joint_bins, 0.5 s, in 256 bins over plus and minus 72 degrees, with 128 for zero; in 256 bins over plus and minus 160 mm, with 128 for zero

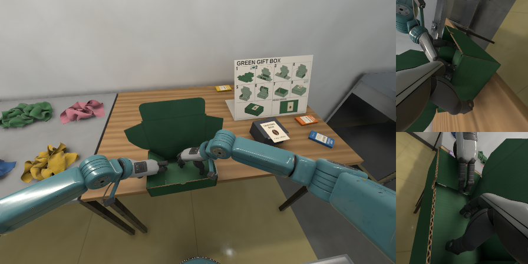R joints 51 28 -68 95 48 -53 2, 471 -32 797, 1 1 -100, 54 84 1, 70, tips 15 3 124, 21 88 126, 4 88 125. L joints 49 46 -71 108 47 -37 -31, 477 120 812, 47 3 -88, -11 99 -2, 59, tips 16 -23 123, 20 -98 126, 4 -94 125. Torso joints 304. Base. Head -8 47. Camera 147 -12 1360, 68 -10 -73, -15 -99 0

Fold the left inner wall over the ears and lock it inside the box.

128 128 128 128 128 128 128 181 128 128 128 128 128 128 128 128 128 129 129 126 127 130 130 123 145 128 128 128 129 129 128 128 129 128 128 128 128 128 128 128
